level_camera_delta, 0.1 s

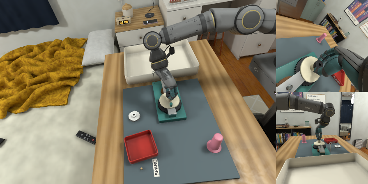R 56 525 437, -1 100 0, 38 0 -92, 23, tips 14 21 105, 20 56 105, 5 57 105. Base. Camera 634, -10 75 66, 99 14 0

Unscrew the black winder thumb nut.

R500500500500501499485t497515495i499495498m500495498 B500500500
